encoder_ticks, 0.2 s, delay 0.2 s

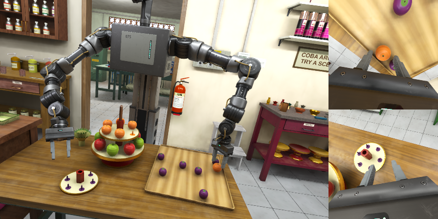R joints 45 29 -75 77 -24 -21 -120, 606 -117 97, 48 46 -74, 69 -72 0, 47. L joints 62 76 -125 95 -28 -11 -121, 264 569 57, 0 0 -100, -72 -69 0, 59. Torso joints 875. Base. Camera 1208 440 578, -94 -20 -29, -25 96 13
2554,2378,1196,2930,1769,1806,685,47,2748,2909,630,3128,1729,1921,667,59,875,0,0,2048

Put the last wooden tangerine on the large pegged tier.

2554,2378,1196,2931,1770,1806,685,47,2701,2867,627,3077,1777,1935,672,59,875,0,0,2048
